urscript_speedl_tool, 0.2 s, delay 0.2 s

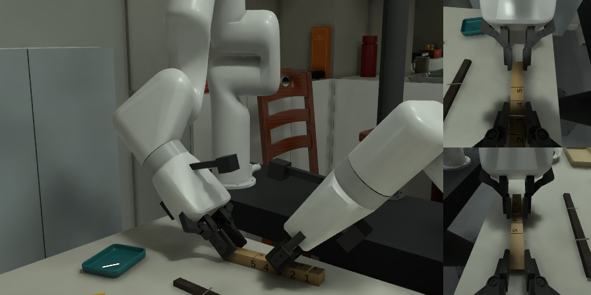R 5 308 751, 60 69 -41, -56 0 -83, 21. L 94 304 691, -55 76 36, 55 0 83, 24. Camera 340, 0 21 98, 100 1 0

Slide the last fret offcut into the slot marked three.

speedl(in_tool([0.000, 0.000, 0.000, 0.00, 0.00, 0.00]), a=5) # right
rq_move(255) # right
speedl(in_tool([0.000, 0.000, 0.000, 0.00, 0.00, 0.00]), a=5) # left
rq_move(152) # left
